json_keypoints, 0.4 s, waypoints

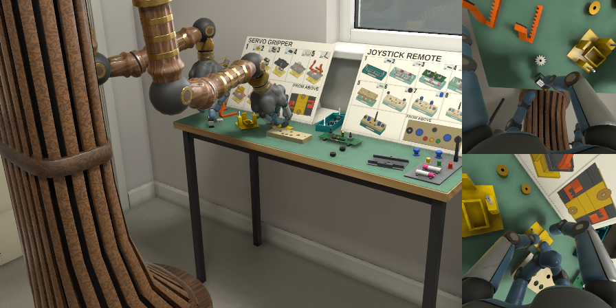R 672 -91 25, 54 10 -84, 19 -98 0, 7, tips 0 -12 177, 42 0 179, 1 14 179, 26 0 114. L 548 141 68, 0 1 -100, 80 -60 0, 32, tips 0 26 179, 146 0 157, 0 -25 178, -146 0 157. Base. Camera -637 -1315 629, 61 70 -37, 74 -67 -6
{"right": {"points": [608.3, -102.9, 125.4, 670.0, -77.7, 24.7, 675.0, -103.8, 24.8], "thumb": [0.0, -11.8, 177.1], "index": [42.3, 0.0, 178.6], "middle": [0.5, 14.3, 179.3], "ring": [26.0, 0.0, 113.5]}, "left": {"points": [547.7, 140.4, 187.7, 568.4, 125.8, 67.6, 527.1, 156.6, 67.8], "thumb": [0.0, 25.7, 179.1], "index": [145.8, 0.0, 157.4], "middle": [0.0, -25.4, 178.4], "ring": [-145.8, 0.0, 157.4]}, "base": [0.0, 0.0, 0.000]}

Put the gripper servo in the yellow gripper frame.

{"right": {"points": [608.4, -102.8, 125.2, 669.6, -75.4, 24.5, 675.5, -105.9, 24.6], "thumb": [0.0, -16.0, 179.5], "index": [43.1, 0.0, 179.1], "middle": [-0.3, 14.5, 178.2], "ring": [25.9, 0.0, 113.4]}, "left": {"points": [547.9, 141.3, 159.6, 568.7, 126.6, 39.5, 527.2, 157.5, 39.7], "thumb": [0.0, 26.3, 179.1], "index": [145.9, 0.0, 157.3], "middle": [0.0, -25.8, 178.5], "ring": [-145.9, 0.0, 157.3]}}
